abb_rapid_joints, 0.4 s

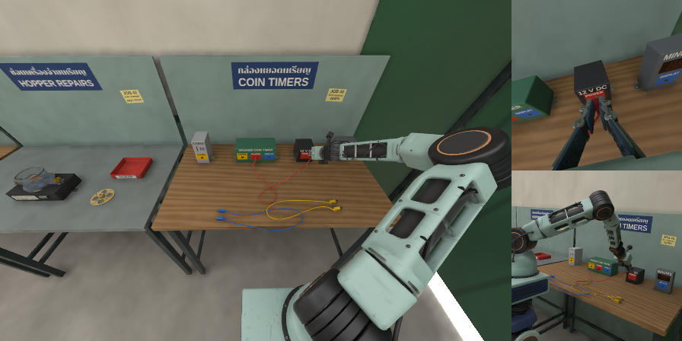R joints 58 60 51 99 -136 16 89, 719 -189 122, 77 -1 -64, 0 -100 1, 11. Torso joints 416. Base. Camera 2 133 706, 71 -1 -70, -2 -100 0
MoveAbsJ [57.6,59.9,51.3,99.5,-136.0,16.4,89.3], vmax, fine, tool0;
g_MoveTo 11.3;
Set_torso [416.4];
Set_base [0.0,0.0,0.0];

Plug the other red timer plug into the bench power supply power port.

MoveAbsJ [56.9,65.1,52.0,97.2,-138.7,18.1,88.8], vmax, fine, tool0;
g_MoveTo 0.4;
Set_base [0.1,0.0,0.0];
